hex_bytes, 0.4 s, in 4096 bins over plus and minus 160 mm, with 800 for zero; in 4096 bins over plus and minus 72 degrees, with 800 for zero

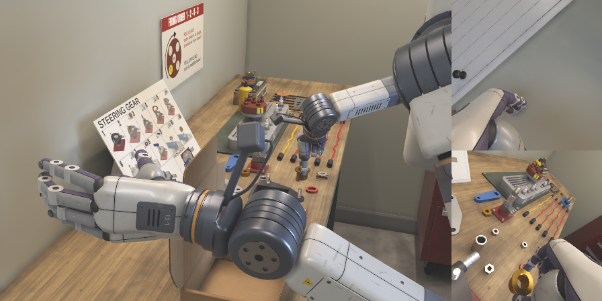R 226 613 1323, 0 100 -1, 6 1 100, 22, tips 15 21 124, 16 71 125, 6 45 63, -10 42 56, -22 40 51. L -145 267 575, -58 -3 82, 81 9 58, 96, tips 15 12 123, 21 -106 124, 4 -106 125, -13 -107 122, -28 -104 102. Base. Camera 725, 1 39 92, 100 -2 0

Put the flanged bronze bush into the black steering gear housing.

9CA59866680180661DEE8800800800800800800800800800800800800800800800800800800800800800000800800800800800800800800800800800800800800800800800800
